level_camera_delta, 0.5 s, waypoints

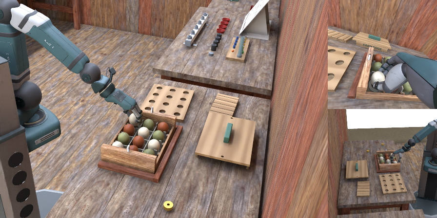R -71 788 1175, 30 92 27, 79 -8 -61, 32, tips 15 22 124, 21 69 126, 4 69 125. Base. Camera 858, 3 54 84, 100 -6 0

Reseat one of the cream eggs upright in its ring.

R500507500497496501485t502514497i499490497m500497499 B499500500
